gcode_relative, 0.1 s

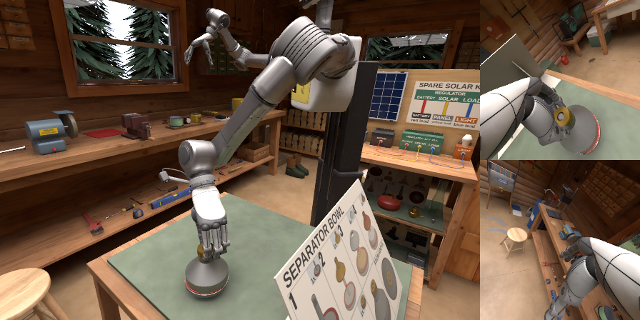R 564 -300 569, 1 0 -100, 100 0 1, 104, tips 9 -10 133, 25 112 135, 7 113 135, -11 113 131. L 534 577 120, 0 0 -100, 34 -94 0, 33, tips 15 -26 133, 25 -75 135, 7 -75 134, -12 -72 131. Base. Camera 521 1078 525, -12 -94 -33, -99 12 2

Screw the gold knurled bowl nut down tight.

T2 G91 G1 X0.5 Y0.4 Z0.0 A0.0 B0.0 C-2.4 S18.1
T2 M100 (thumb) 1.5 -6.7 -3.5
T2 M100 (index) 0.1 4.6 -1.3
T2 M100 (middle) 0.3 2.4 0.1
